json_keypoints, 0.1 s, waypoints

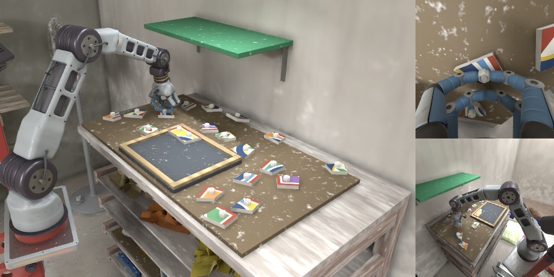R 880 349 34, 16 12 -98, -64 77 0, 14, tips 18 -16 130, 18 15 131, -18 6 129, -18 -5 129. Base. Camera 396 -1129 712, 37 80 -47, 91 -42 0
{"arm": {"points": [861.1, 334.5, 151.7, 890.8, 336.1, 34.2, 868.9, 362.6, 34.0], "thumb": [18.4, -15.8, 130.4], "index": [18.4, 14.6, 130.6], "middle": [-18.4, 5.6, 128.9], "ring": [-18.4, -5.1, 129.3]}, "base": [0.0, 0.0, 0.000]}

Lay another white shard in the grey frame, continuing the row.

{"arm": {"points": [862.4, 322.8, 171.2, 887.8, 329.8, 53.7, 874.8, 345.6, 53.6], "thumb": [18.4, -7.6, 125.4], "index": [18.4, 0.1, 123.1], "middle": [-18.4, -5.8, 122.2], "ring": [-18.4, 5.6, 122.3]}, "base": [-0.2, 0.0, -0.001]}
